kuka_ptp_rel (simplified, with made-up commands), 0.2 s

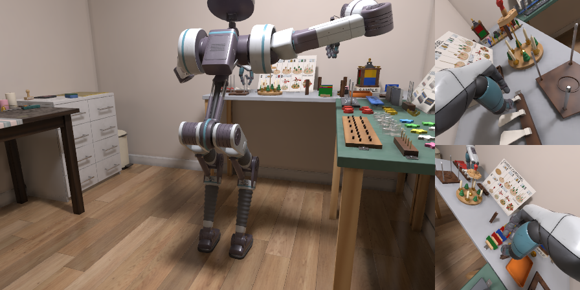R joints 83 107 -31 115 114 -64 -10, 553 -519 1058, 0 0 -100, 91 42 0, 24, tips 21 36 153, 34 80 154, 9 80 154. L joints 106 33 -56 82 96 -82 -43, 827 82 874, -1 -1 -100, -7 100 -1, 8, tips 21 -38 153, 24 -78 155, 8 -54 93. Torso joints 279. Base. Camera -1492 -496 1032, 91 32 -26, 33 -94 -2

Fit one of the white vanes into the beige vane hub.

R: GRIP(24.7)
L: PTP_REL {A1 -0.94, A2 0.42, A3 -0.04, A4 1.14, A5 -0.37, A6 0.63, A7 0.30}
L: GRIP(8.1)
